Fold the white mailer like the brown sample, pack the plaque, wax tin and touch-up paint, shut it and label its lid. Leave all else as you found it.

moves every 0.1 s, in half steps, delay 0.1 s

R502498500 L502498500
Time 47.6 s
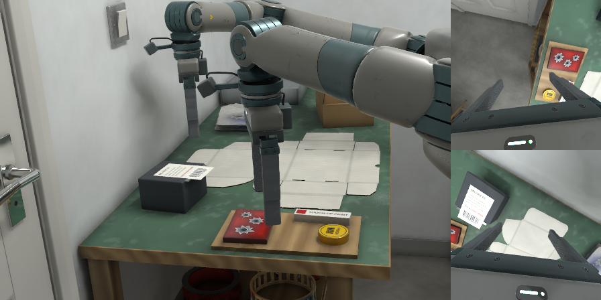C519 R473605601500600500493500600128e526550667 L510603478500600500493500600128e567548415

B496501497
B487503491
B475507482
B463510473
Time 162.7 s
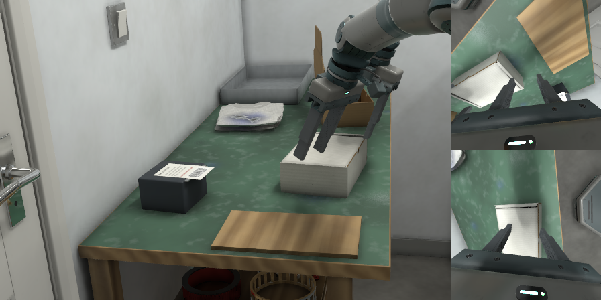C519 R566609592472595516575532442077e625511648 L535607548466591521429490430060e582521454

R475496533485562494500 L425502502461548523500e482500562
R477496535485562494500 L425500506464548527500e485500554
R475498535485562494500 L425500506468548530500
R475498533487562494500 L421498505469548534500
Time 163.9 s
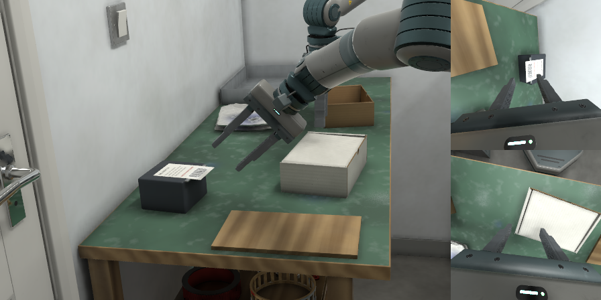C519 R552608609498600504478503402077e621519654 L493607552430567523434426516060e573533463

R493498509
hold
hold
hold
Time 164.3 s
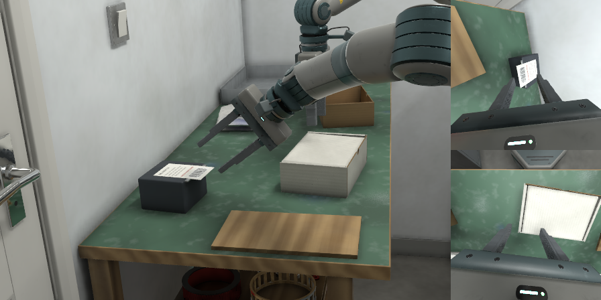C519 R549608611501600500461500408077e621521654 L485607553427562529443421523060e571538461

R502500500500500502460 L483512508
R502500500500500500460 L466528514
R502498500500500500460 L455538520
L457536518
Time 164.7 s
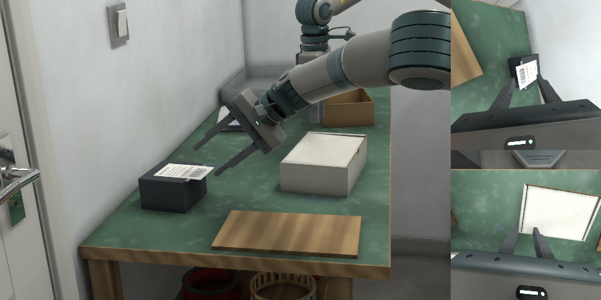C519 R549608611500600500461500408037e621521655 L481610554427562529442421523060e570540463

L472524512
hold
L500498502500500502500
L502496500
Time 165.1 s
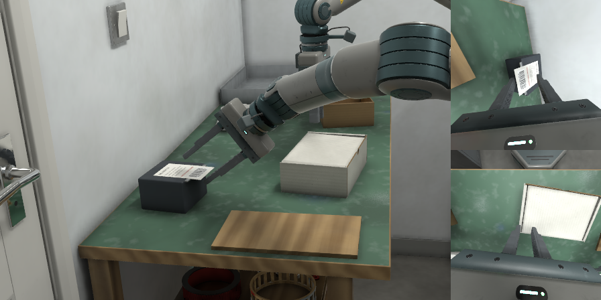C519 R549608611501600500462500408029e621521654 L476615557427562529443421523060e568544468

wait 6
L502496498
hold
L502496498
hold
hold
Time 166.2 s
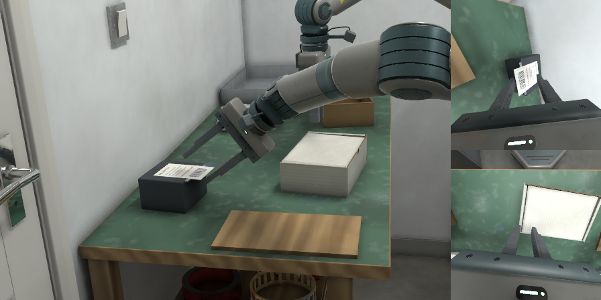C519 R549608611501600500462500408029e621521654 L476614557427561529443421523060e568544468

L502498498500500500460
L502498498500500500460
L502498500500500500460
L502498502500500500479
hold
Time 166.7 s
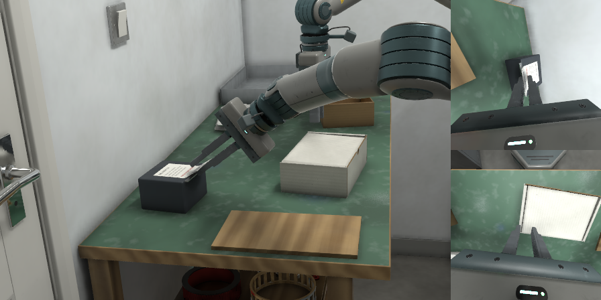C519 R550607611501600500462500408029e621521654 L476614556427561529443421523011e568544468

hold
hold
hold
L506486497
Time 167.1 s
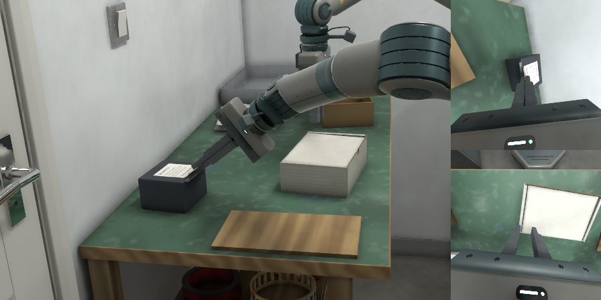C519 R549608611501600500462500408029e621521654 L476614557427562529443421523000e568544468

L511470495
L517440494e512464498
L521414493e521446495
L527392496e527436492
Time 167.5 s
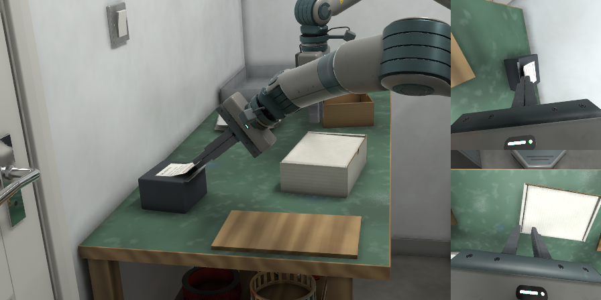C519 R549608611501600500462500408029e621521654 L477610556427561529443421523000e569541467

L540386501e532434490
L572414520e529442496
L602454536e522454503
L623490549e513468512
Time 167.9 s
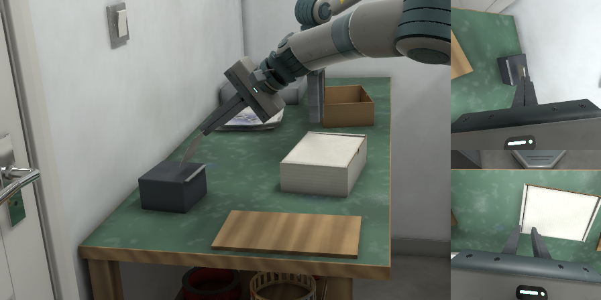C519 R549608611501600500462500408029e621521654 L482593556427561529443421523000e575529464

L628506554500502500500e507476521
L630514556e506478531
L630516556e505480541
L632514554e503480551
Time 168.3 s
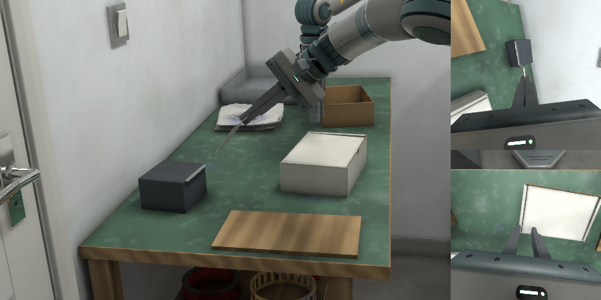C519 R549608611501600500462500408029e621521654 L506591565427561530443421523000e577523467

L632514554e502480559
L632514556500502500500e503480567
L630516556e506480575
L630516556e509480584
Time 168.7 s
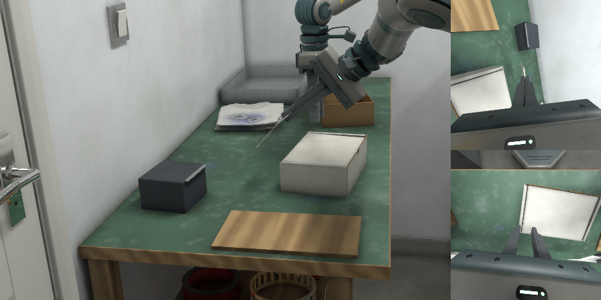C519 R549607611501600500462500408029e621521654 L530594575427561530444421523000e578519477

L622514551e511482586
L586508534
L542504516
hold
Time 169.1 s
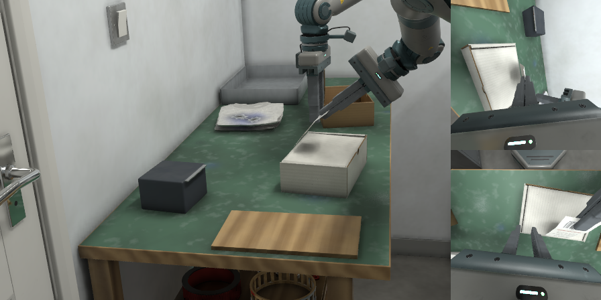C519 R550608612501600500462500408029e621521654 L549596584427561531444421523000e580515491

hold
hold
hold
hold
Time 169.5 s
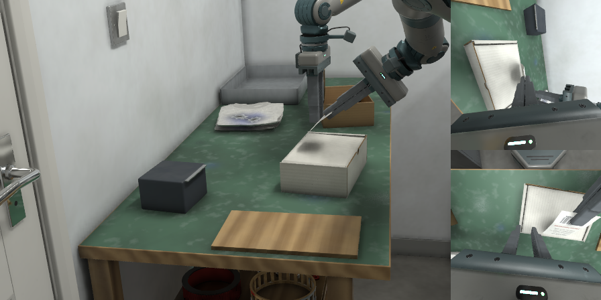C519 R549608611501600500462500408029e621521654 L552597585427561530444421523000e580515492

L500512500
L500528498
L509538495
R499500494 L521540491
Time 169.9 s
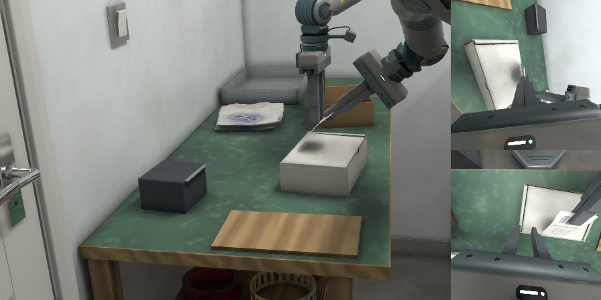C519 R550607612500600500462500408029e621521654 L552598585427561530443421523000e579517493

R489502464 L528544490
R477506432e462504440 L528548488e485526520
R464512404e446510418 L521548491
R460520396 L515544490
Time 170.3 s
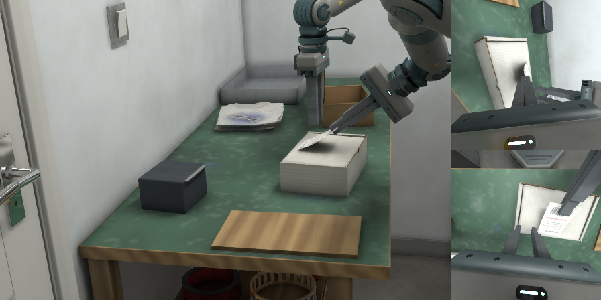C519 R547608607500600499462500408029e618521650 L556607583427561531444421523000e577522496

R467532413 L511528495
R478542441 L506514497
R490544470
R498536488
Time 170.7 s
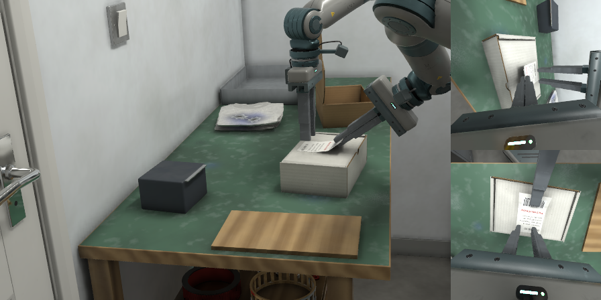C519 R541614591501600500462500408029e609525637 L557613582427561531444421523000e575525499

R503522496
hold
R502512500
hold
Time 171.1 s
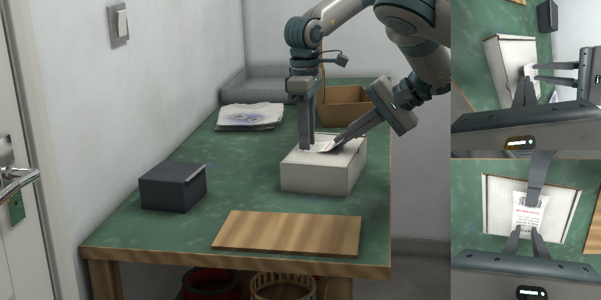C519 R540617589500600500462500408029e608526636 L557613582427561530444421524000e575525499

hold
L502498500500500498512
hold
hold
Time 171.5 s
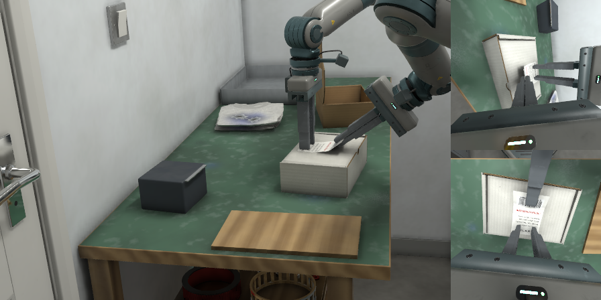C519 R540617589500600500462500408029e608526636 L557614582427561530444421524000e575525499

hold
L502496498
L509492495
L521480491
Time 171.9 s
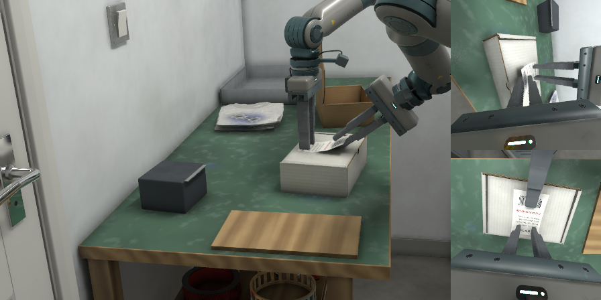C519 R540617589500600500462500408029e608526636 L558613582427562530443421524012e575525499

L539466483
L558472475e518470500
L575500470e511486522
L568542473e494520542
